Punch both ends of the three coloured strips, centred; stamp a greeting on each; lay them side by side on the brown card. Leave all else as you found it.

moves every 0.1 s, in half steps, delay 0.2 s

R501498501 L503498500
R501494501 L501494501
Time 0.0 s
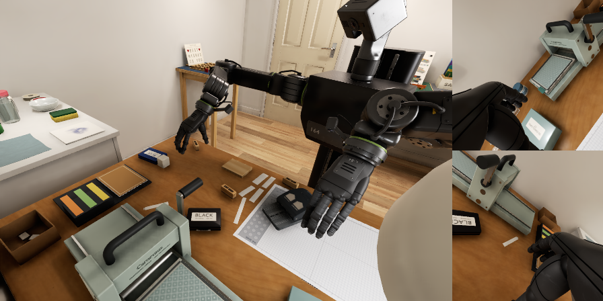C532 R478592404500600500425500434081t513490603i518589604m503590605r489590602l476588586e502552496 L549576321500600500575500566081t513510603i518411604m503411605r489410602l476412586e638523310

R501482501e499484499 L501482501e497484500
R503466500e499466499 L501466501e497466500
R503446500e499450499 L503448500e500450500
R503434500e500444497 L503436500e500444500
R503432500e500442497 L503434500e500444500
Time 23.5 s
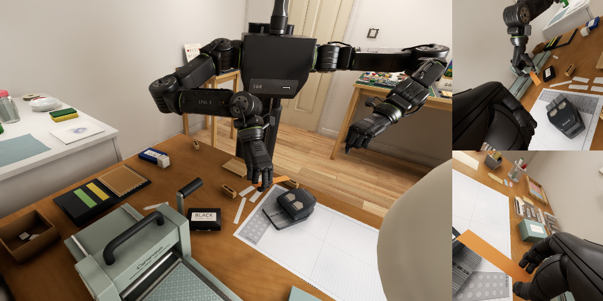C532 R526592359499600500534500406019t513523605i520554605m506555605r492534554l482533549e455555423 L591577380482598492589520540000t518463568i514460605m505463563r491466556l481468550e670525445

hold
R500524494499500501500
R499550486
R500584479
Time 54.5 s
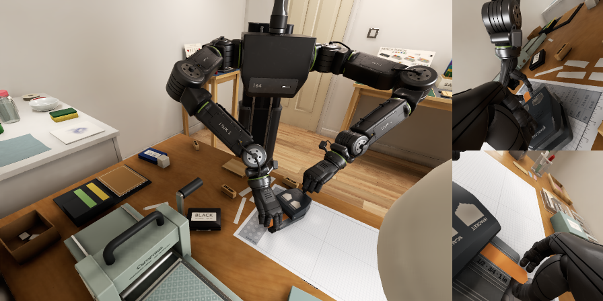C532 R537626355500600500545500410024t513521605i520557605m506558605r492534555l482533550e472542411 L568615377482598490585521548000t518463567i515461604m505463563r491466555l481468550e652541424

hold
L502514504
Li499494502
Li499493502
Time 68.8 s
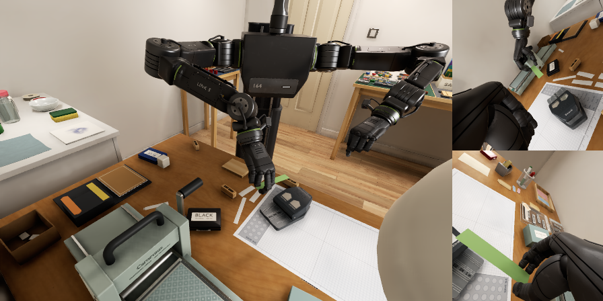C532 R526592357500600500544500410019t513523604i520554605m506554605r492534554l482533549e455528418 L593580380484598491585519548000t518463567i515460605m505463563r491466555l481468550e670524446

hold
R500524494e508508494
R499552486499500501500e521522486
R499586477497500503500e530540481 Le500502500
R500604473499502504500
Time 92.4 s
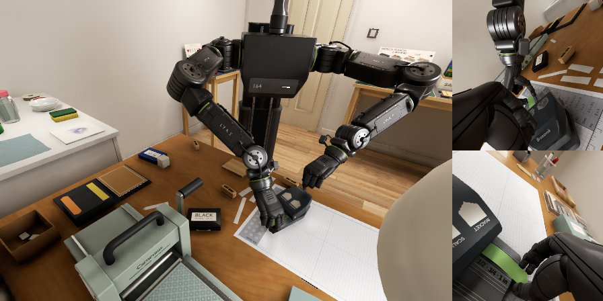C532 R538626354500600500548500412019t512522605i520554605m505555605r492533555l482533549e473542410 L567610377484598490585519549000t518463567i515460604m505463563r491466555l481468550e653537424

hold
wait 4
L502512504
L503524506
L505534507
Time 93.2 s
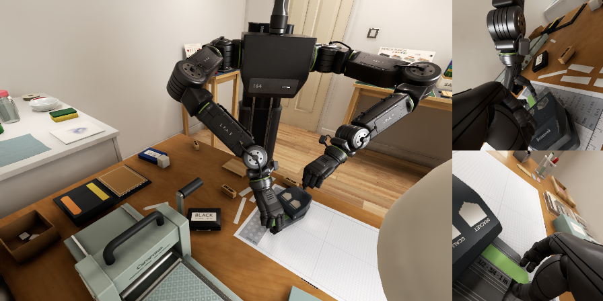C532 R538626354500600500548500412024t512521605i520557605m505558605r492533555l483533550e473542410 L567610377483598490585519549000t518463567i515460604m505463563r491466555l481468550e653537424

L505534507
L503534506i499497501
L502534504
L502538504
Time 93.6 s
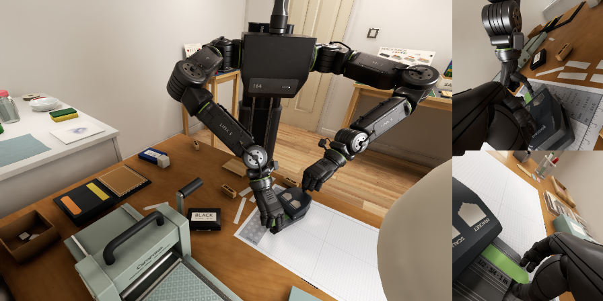C532 R538626355500600500548500412024t512521605i520557605m505558605r492533555l483533550e473541410 L568614378483598490585519549000t518463567i515460604m505463563r491466555l481468550e653540424

L503544506i499497501
hold
hold
hold
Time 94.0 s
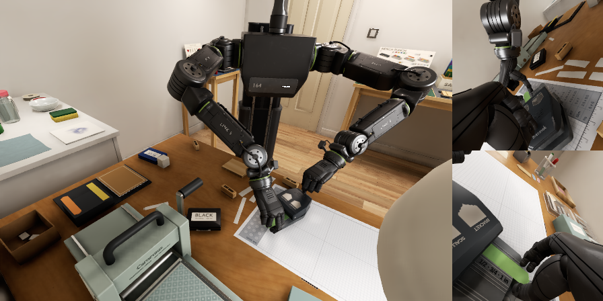C532 R538626355500600500548500412024t512521605i520558605m505558605r492533555l483533550e474542410 L568615378482598489585521549000t518463567i515462604m505463563r491466555l481468550e652541424

Li499495502
hold
hold
R497500500 L499490501
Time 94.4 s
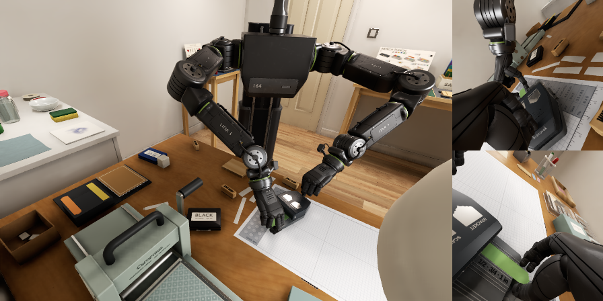C532 R538626355500600500548500412024t512521605i520557605m505558605r492533555l483533550e473542410 L568619378483598490585520549000t518463567i515464603m505463563r491466555l481468550e652544425

R496500499t500505499i500497500m500497500 L496468502
Ri500495500m500495500 L493444499i499494502
Rt500504500 L493432499e504446496
Rt500502500i500499500m500500499 L497416500
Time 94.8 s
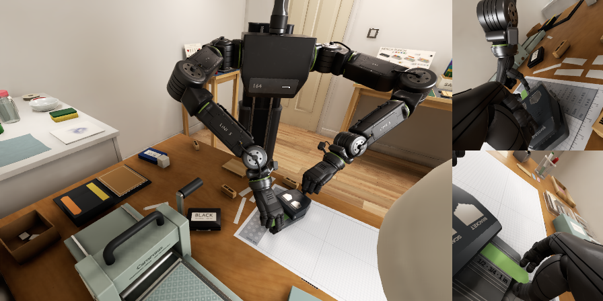C532 R537626354500600500548500412020t512523605i520556605m505556605r492533555l483533550e473542410 L568615378483598490585519549000t518463567i515463603m505463563r491466555l481468550e653542425

Rt500503499m500499499r500501499l500500499 L507396501i500500501
Rt500504499 L537390507
R496498502 L569396513500498500500e551434557
R480498493 L594406518i500501500e568460580
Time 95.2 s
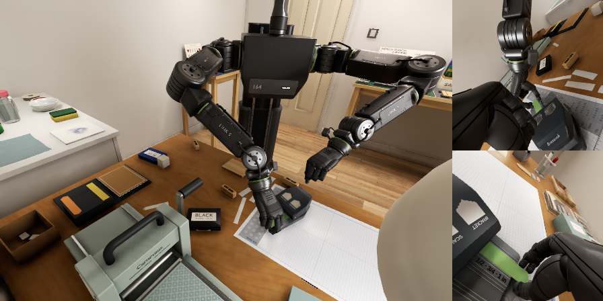C532 R537626354500600500548500412019t512523605i520555606m505556605r492534555l482533550e473542410 L569601377483598490585519549000t518463567i514458605m505463563r491466555l481468550e654532425

R464496481 L604416519
R452488473 L596428516
R448474472 L579444514
R450448484499504499500r500500499 L547464510
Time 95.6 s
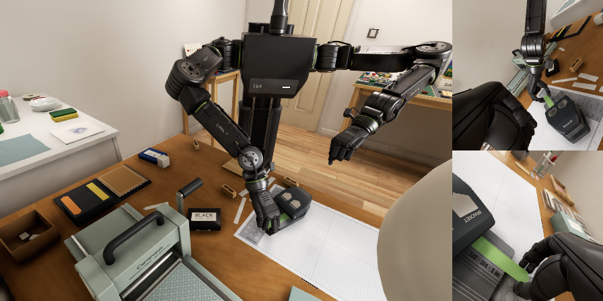C532 R534626352500600500548500412019t513524605i520555606m505556605r492534555l482533549e472541410 L584585379483598490584520551000t518463567i514459605m505463563r491466555l481468550e664523437

R450426501500506500500e457442515 L523482507
R437424532500516500500e428446529
R417436562500526500500e406458550
R401450583500534500500e389476570
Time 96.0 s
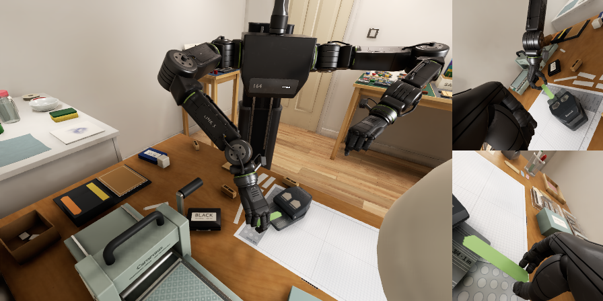C532 R525617350500600500546500411019t512524605i520555606m505556605r492534554l482533549e467535412 L592579381483598490584520550000t518463567i514460605m505463563r491466555l481468550e671524447

R394456593500536500500e390482581
R393462595500536500500e396484589
R393464595500536500500
R390466592503536500500
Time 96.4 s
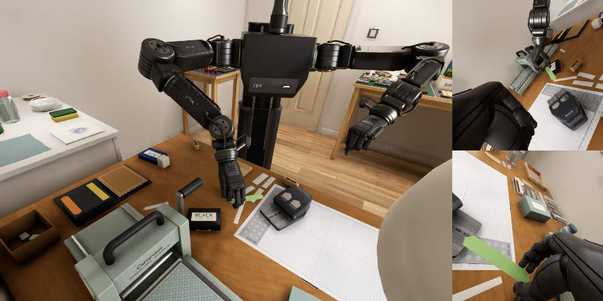C532 R509608363500600499529499404019t512524605i520555606m506556605r492534554l482533549e450529422 L592579381483598490584519550000t518463567i514460605m505463563r491466555l481468550e671524447

R387466587503538500500
R380470580503538500500
R375474570500538500500
R369478562500536500500
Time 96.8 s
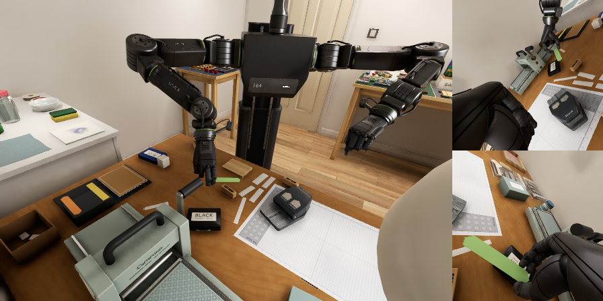C532 R491602377500600500508500400019t512524605i520555606m506556605r492534554l482533549e434528440 L592579381483598490584519550000t518463567i514460605m505463563r491466555l481468550e671524447

R365480554501536501500
R361486544501536501500
R359490534501536501500
R355494523501534501500
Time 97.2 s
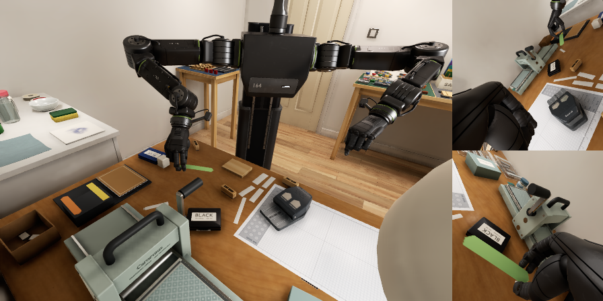C532 R469599387501600499487500401019t512524605i520555606m506556605r492534554l482533549e423531462 L592579381483598490584519550000t518463567i514460605m505463563r491466555l481468550e671524447

R355496515501534501500
R355498509500532503500
R354500506499532501500
R354500503499532501500
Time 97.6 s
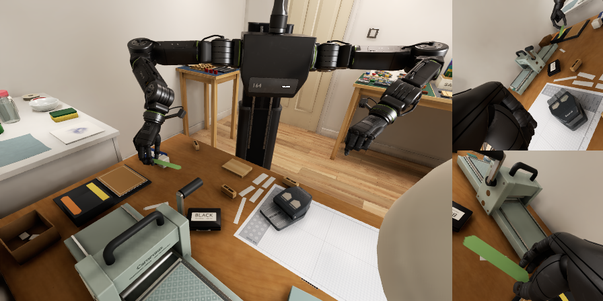C532 R444598391501600500467500406019t512524605i520555606m506556605r492534554l482533549e421534479 L592579381483598490584519550000t518463567i514460605m505463563r491466555l481468550e671524446

R354502503499532501500
R356500502500532503500e503506503
R358500502500530503500
R375500501500526503500
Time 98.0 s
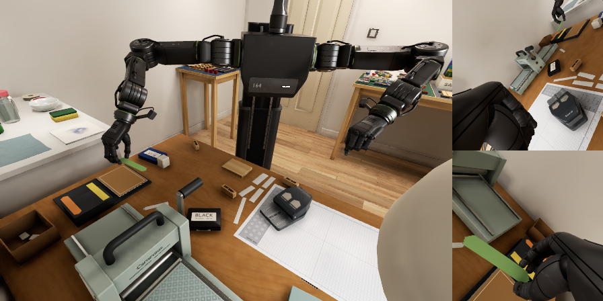C532 R419598391501600500450500413019t512524605i520555606m506556605r492534554l482533549e421534484 L592579381484598490584519550000t518463567i514460605m505463563r491466555l481468550e671524446

R398500503499522501500
R436498502499514501500
hold
hold
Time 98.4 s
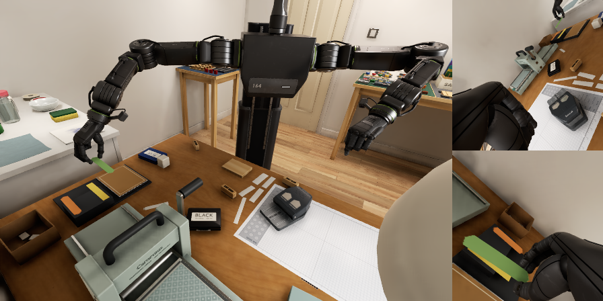C532 R398599391501600500437500422019t512524605i520555606m506556605r492534554l482533549e421535483 L592579381484598490584519550000t518463567i514460605m505463563r491466555l481468550e671524447

hold
hold
hold
hold
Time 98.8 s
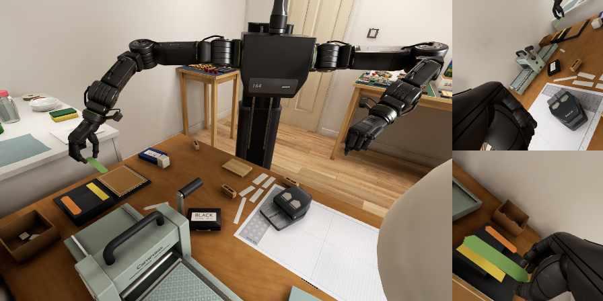C532 R397598391500600499437500423019t512524605i520555606m506556605r492534554l482533549e421535482 L592579381484598490584519550000t518463567i514460605m505463563r491466555l481468550e671524447

L504500501
R504498501
hold
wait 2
R489520479
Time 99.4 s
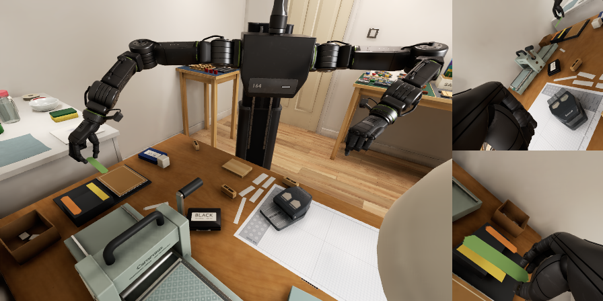C532 R397598391500600499437500423019t512524605i520555606m506556605r492534554l482533549e421535482 L592580381484598490584519550000t518463567i514460605m505463563r491466555l481468550e671524447

R475544459
R461568435
R457580429501502501500
R464576441
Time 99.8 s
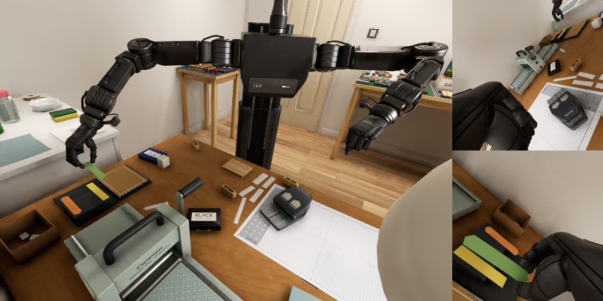C532 R395603387500600500437500422019t512524605i520555606m506556605r492534554l482533549e421534478 L592579381484598490584519550000t518463567i514460605m505463563r491466555l481468550e671524447

R478564461
R489552482
R496544496
R499530501
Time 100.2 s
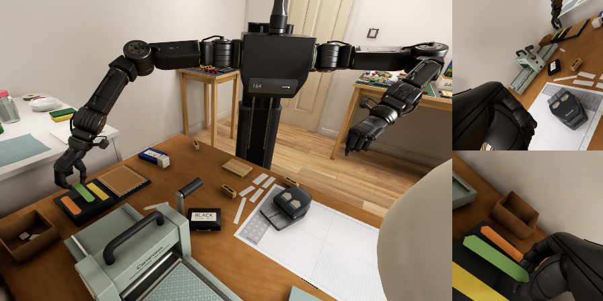C532 R389615377500600501436501423019t512524605i520555606m506556605r492534554l482533549e424535459 L592580381484598490584519550000t518463567i514460605m505463563r491466555l481468550e671524447

hold
Rt500502500m500499500r500500501
R501498501t500499500i500501500m500501500
Rt500497500i500502500m500502500r500500501l500500501
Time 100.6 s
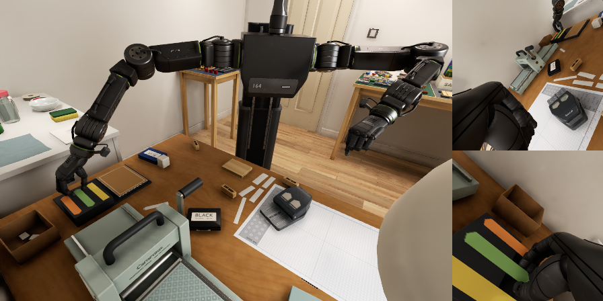C532 R389621377500600500436500423019t512524605i520555606m506556605r492534554l482533549e426537455 L592580381484598490584519550000t518463567i514460605m505463563r491466555l481468550e671524447

R501498501r500500501
hold
R501494501
R503478503
R503462508
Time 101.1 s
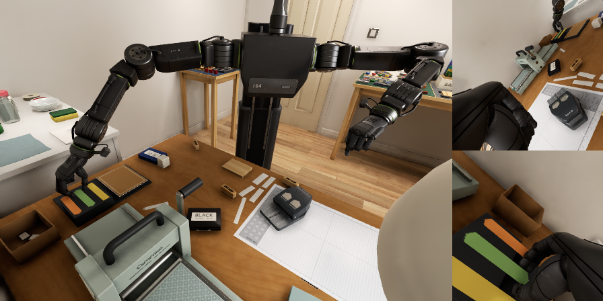C532 R389621377500600500436500423024t512521605i520557606m506558605r492534555l482533550e426537455 L592580381484598490584519550000t518463567i514460605m505463563r491466555l481468550e671524447

R509456529
R513462555
R516474566
R516486563
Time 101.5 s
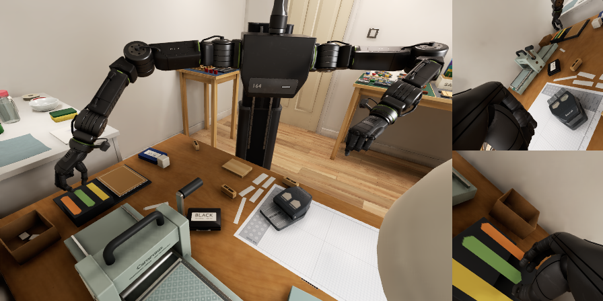C532 R389615379500600500436500423024t512521605i520557606m506558605r492534555l482533550e425536459 L592580381484598490584519550000t518463567i514460605m505463563r491466555l481468550e671524447

R512492540
hold
hold
hold
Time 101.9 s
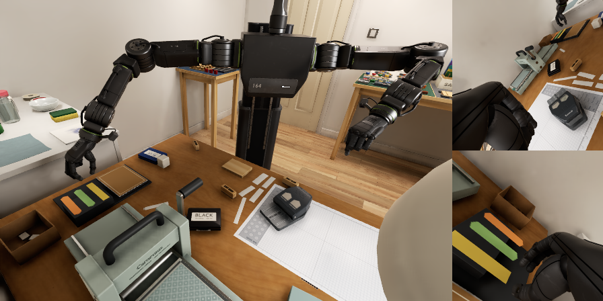C532 R391613388500600500436500423024t512521605i520557606m506558605r492534555l482533550e421534472 L592579381484598490584519550000t518463567i514460605m505463563r491466555l481468550e671524447

hold
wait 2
R510512492
R516524482
R519532479
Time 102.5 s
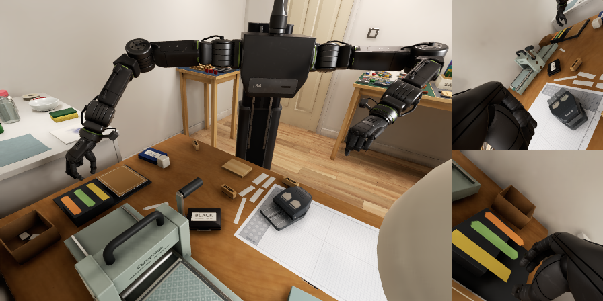C532 R391613388500600500436500423024t512521605i520557606m506558605r492534555l482533550e421534472 L592579381484598490584519550000t518463567i514460605m505463563r491466555l481468550e671524447

R515530484
R510526492
R508522497
hold
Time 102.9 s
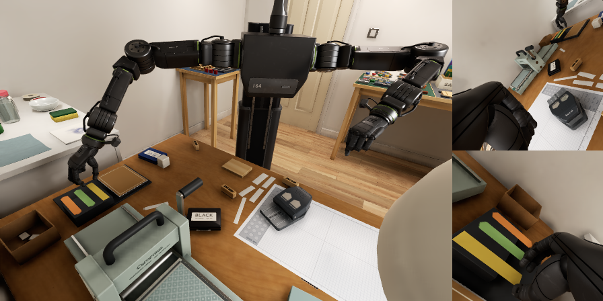C532 R394618385500600500436500423024t512521605i520557606m506558605r492534555l482533550e422535467 L592580381484598490584519550000t518463567i514460605m505463563r491466555l481468550e671524447

R501506501
hold
hold
hold
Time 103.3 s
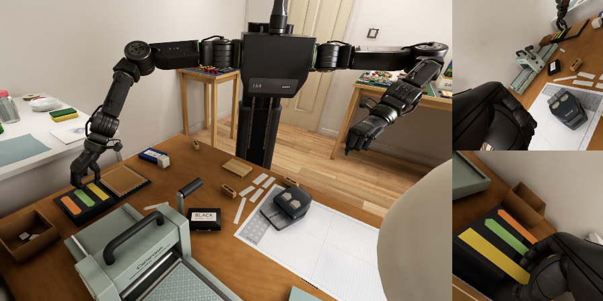C532 R394621385500600500436500423024t512521605i520557606m506558605r492534555l482533550e423536465 L592579381484598490584519550000t518463567i514460605m505463563r491466555l481468550e671524447

Rt501506500i500495500m500495500
hold
Rt500503500i500498500m500498500
Rt500504499i500497499m500499499l500500499
R503484503m500498499r500500499
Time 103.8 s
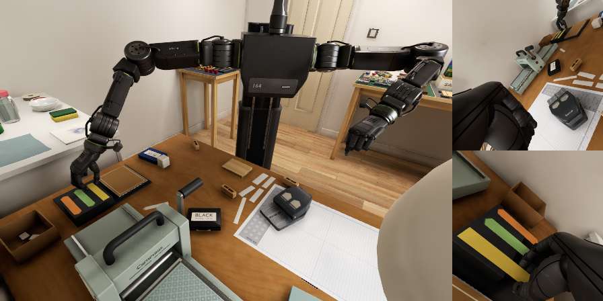C532 R394621385500600500436500423019t513523605i520554606m506555606r492534555l482533550e423536465 L592580381484598490584519550000t518463567i514460605m505463563r491466555l481468550e671524447

R506462503500498500500
R522438512500496500500
R548424524500492500500
R576422536500488500500
R597424542499484499500
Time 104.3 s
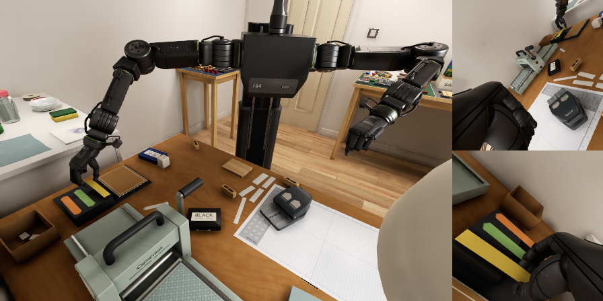C532 R395616385500600500437500423018t512523605i520553605m506555605r492534554l482533549e422535468 L592580381484598490584519550000t518463567i514460605m505463563r491466555l481468550e671524447

R614434538499482499500
R625446529500478500500
R634462518501474499500
R638474508501470499500
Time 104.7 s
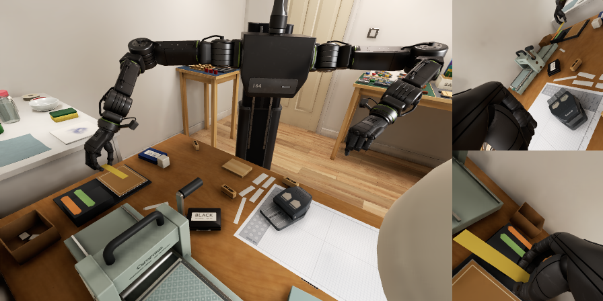C532 R409604391500600499443499418018t512523605i520553605m506555605r492534554l482533549e421534482 L592579381484598490584519550000t518463567i514460605m505463563r491466555l481468550e671524447

R640482503501468499500
R642486498501468499500
R643486497501468499500
R643488494501466499500
